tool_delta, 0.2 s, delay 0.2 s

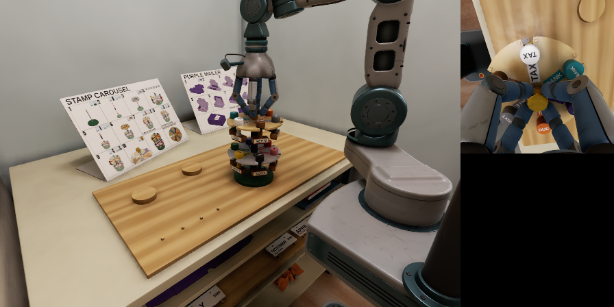R 67 214 738, 0 100 0, 24 0 97, 23, tips 0 -20 156, 21 0 157, 0 21 157, -21 0 157. Base. Camera 452, -1 43 90, 100 2 0

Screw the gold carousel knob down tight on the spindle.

R500501501500500605485t500519489i469500481m500467479r531500481 B500500500
